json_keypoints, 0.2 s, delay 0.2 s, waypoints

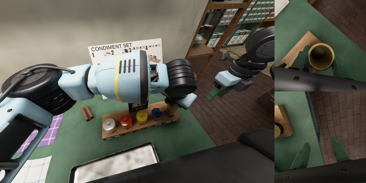R 377 -392 160, 0 -1 -100, 7 -100 1, 48. L 405 -230 132, 24 -39 -89, -85 -53 0, 49. Base. Head -12 48. Camera 207 -16 462, 65 -14 -74, -21 -98 0
{"right": {"points": [377.2, -391.1, 280.2, 374.9, -358.1, 159.9, 379.9, -426.4, 160.6]}, "left": {"points": [375.4, -182.8, 238.9, 375.7, -248.1, 132.5, 433.8, -211.6, 132.4]}, "base": [0.0, 0.0, 0.000], "head": [-0.209, 0.840]}

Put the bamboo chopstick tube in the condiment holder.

{"right": {"points": [376.8, -391.5, 280.8, 374.6, -358.5, 160.5, 379.6, -426.8, 161.2]}, "left": {"points": [375.3, -182.8, 234.9, 377.3, -247.1, 128.5, 432.2, -212.6, 128.5]}, "base": [0.0, -0.4, 0.000]}
